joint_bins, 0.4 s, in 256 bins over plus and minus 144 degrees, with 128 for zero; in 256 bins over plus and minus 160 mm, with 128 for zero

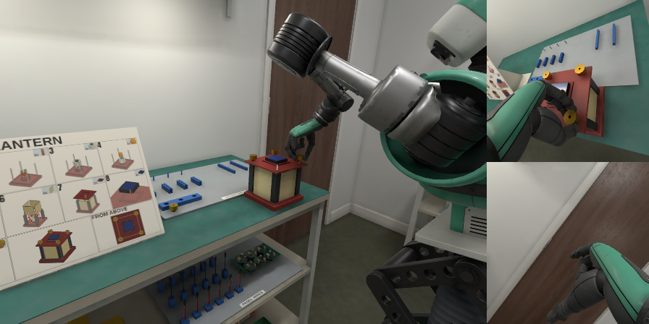R joints 68 96 -48 121 -134 34 -126, 564 -382 330, 65 0 -76, 76 -1 65, 72, tips 16 -12 123, 15 106 123, 6 44 74, -10 40 66, -21 39 59. L joints 130 23 -117 115 79 -85 126, 473 54 161, 1 -4 -100, -81 -59 2, 17, tips 14 -28 124, 26 -60 126, 7 -60 125, -10 -43 56, -22 -41 51. Torso joints 223. Base. Camera -97 763 416, 74 -61 -30, -63 -78 4

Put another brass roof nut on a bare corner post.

128 128 128 128 128 128 128 190 128 128 128 128 128 128 128 128 128 128 128 128 128 128 128 128 128 128 128 128 128 128 5 128 128 128 128 128 128 128 128 128 128 128 128 128 128 128 128 128 128 128
